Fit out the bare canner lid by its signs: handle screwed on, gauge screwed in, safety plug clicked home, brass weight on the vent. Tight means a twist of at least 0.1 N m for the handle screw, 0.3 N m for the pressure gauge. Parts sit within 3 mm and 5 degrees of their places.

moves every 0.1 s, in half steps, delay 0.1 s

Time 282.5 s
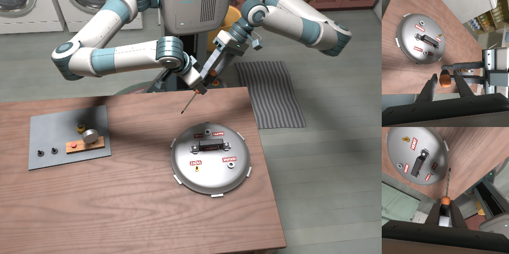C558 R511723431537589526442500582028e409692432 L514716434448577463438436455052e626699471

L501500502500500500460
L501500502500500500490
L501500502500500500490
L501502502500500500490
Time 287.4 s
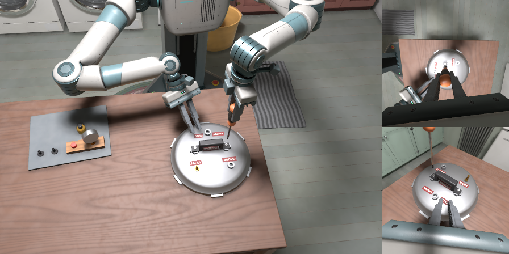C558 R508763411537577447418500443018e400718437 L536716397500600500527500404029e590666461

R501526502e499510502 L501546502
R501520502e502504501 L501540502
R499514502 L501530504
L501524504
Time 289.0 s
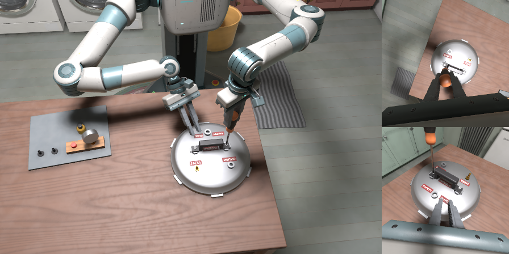C558 R508765411537576446418500443018e400720437 L536724397500600500410500456028e592675459

L501504502500640500500
L501504502500640500500
L501504502500640500500
L503504503500640500500e501494502
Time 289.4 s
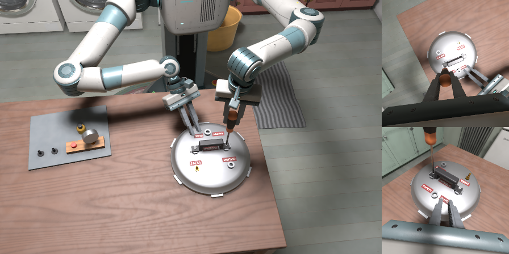C558 R508765411537576446418500443018e400720437 L536724398500600500403500524028e592676459

L503504503500640500500
L503504503499640502500
L502504501500640500500
L502504501500640500500
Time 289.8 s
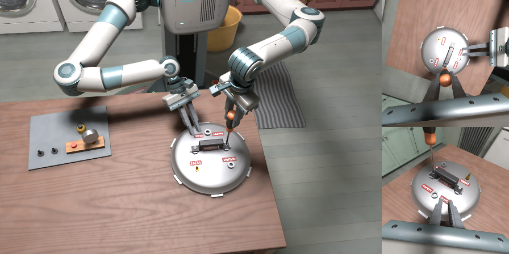C558 R508765411537576446418500443018e400720437 L536724398500600500459500591028e593676459

L502504501500640500500
L502504501499640502500
L502504501499640502500e499492502
L502504501499640502500e499484504
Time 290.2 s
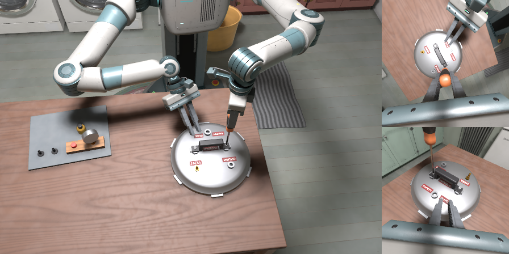C558 R508765411537576447418500443018e400720437 L537724398500600500538500593028e593677458

L500504500500640500500
L499504502500638500500
L499502502500632500500
L499496502500594500500
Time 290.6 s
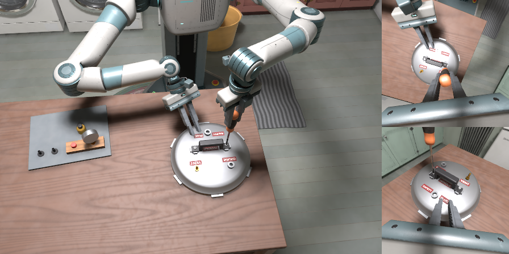C558 R508765411537576447418500443018e400720437 L537724397500600500593500538028e592676459

L499488502499544502500
L499488502499474502500
L501490502499418502500
L501498502500382500500
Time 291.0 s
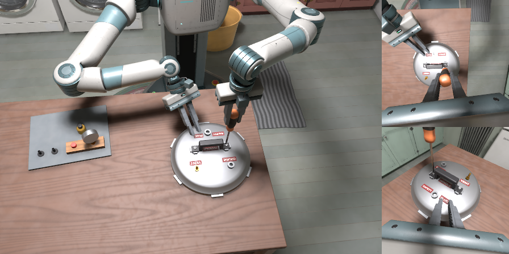C558 R508765411537576447418500443018e400720437 L536723397500600500593500536028e592676459

L501500502502368501500
L501500504502364501500
L501500504499362502500
L501502502500360500500
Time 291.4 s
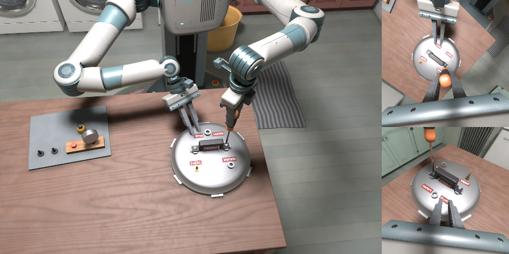C558 R508765411537576447418500443018e400720437 L536722398500600500541500591028e592674459

L499502502500360500500e495480505
L499500502500362500500
L499500502500362500500
L499500502499362502500
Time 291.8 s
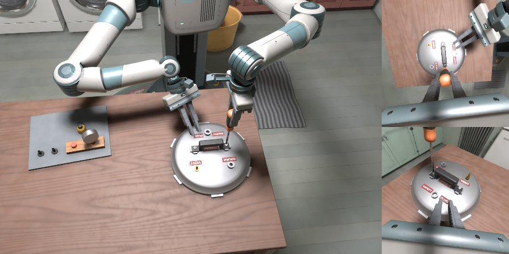C558 R508765411537576447418500443018e400720437 L536722398500600500463500593028e592671460

L499500502499360502500
L501500502500360500500
L500502500500360500500
L500502500500362500500
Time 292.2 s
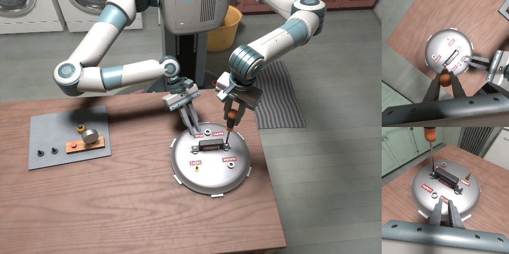C558 R508765411537576447418500443018e400720437 L536722398500600500407500538028e592668461

L500502500500362500500
L502500501500362500500
L502500501500360500500
L502500501500360500500
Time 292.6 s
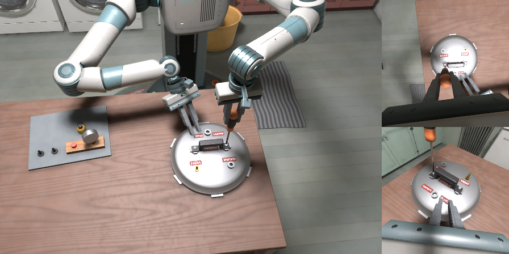C558 R508765411537576447418500443018e400720437 L536722397500600500408500460028e591666462

L502502501500360500500e488474507
L502500501500362500500
L501502502500362500500
L501500502500362500500
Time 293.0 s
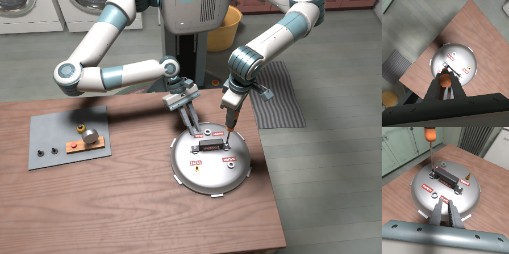C558 R508765411537576447418500443018e400720437 L536722397500600500465500406028e590661463

L502502501500368500500
L502508501500404500500
L502514501500456500500
L501516502500526500500
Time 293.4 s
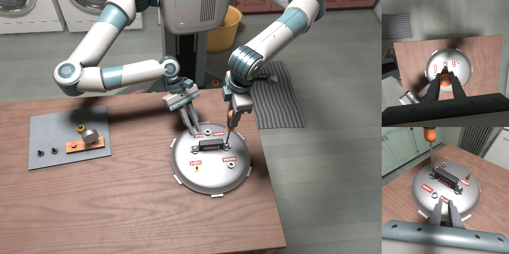C558 R508765411537576447418500443018e400720437 L536723397500600500523500403028e589659464

L501510502500582500500
L501504504500618500500
L501504504500632500500
L501504504500636500500
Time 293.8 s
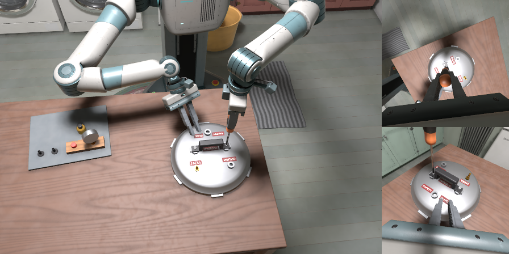C558 R508765411537576447418500443018e400720437 L536724397500600500478500402028e590661463

L501504502500638500500
L501504502500640500500
L501504502500640500500
L501504502500640500500
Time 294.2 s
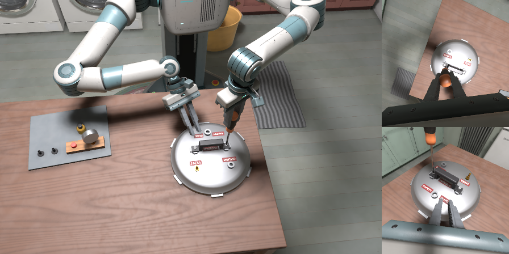C558 R508765411537576447418500443018e400720437 L536724397500600500410500457028e591666462

L501504502500638500500
L503504503500638500500
L503504503500638500500
L503504503500640500500
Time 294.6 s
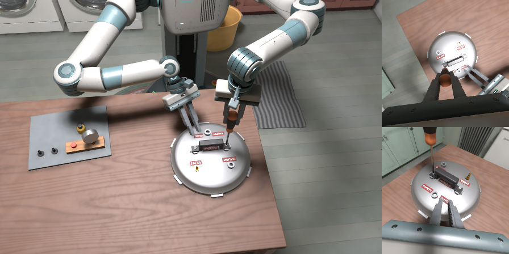C558 R508765411537576447418500443018e400720437 L536724398500600500406500534028e592670461

L501504502500640500500
L501504502500640500500
L502504501500638500500
L502504501500638500500
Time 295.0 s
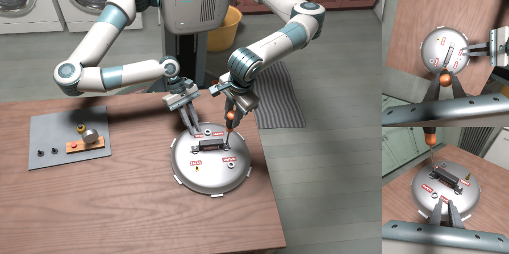C558 R508765411537576447418500443018e400720437 L536724398500600500460500592028e592673460

L502504501499638502500e501510498
L502504501499640502500
L502504501499640502500
L500504500500640500500
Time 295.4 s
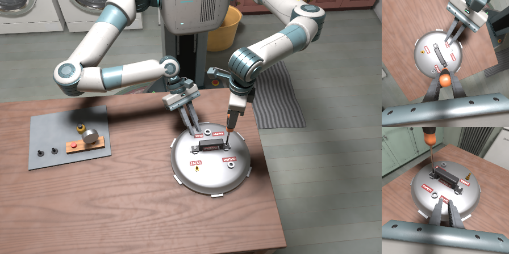C558 R508765411537576447418500443018e400720437 L537724398500600500538500593028e593674459

L500504500500640500500
L499504502500638500500
L499502502499632502500
L499496502499594502500
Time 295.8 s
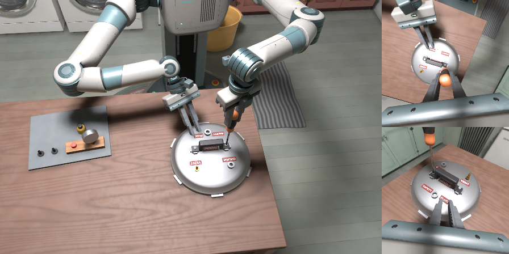C558 R508765411537576447418500443018e400720437 L537724397501600500593500538028e592676459

L499488502501552502500
L499488502
hold
hold
